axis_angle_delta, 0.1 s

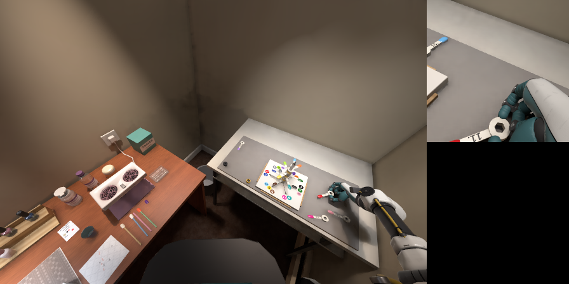R 388 -612 797, 20 36 -91, 87 -50 0, 13, tips 17 27 106, 17 66 108, 6 44 68, -10 40 60, -21 40 54. Base. Camera 75 -9 1516, 70 -1 -71, -2 -100 0

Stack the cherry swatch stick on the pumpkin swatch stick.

position: 0.5 0.7 3.2; rotation: 0.05 0.95 -0.31 3.1; gripper: 1.0; thumb: 0.0 0.1 -0.1; index: 0.1 -0.4 -0.1; middle: 0.0 0.0 -0.1; ring: 0.0 0.1 -0.2; little: 0.0 0.0 -0.1
base: 0.0 0.0 0.0
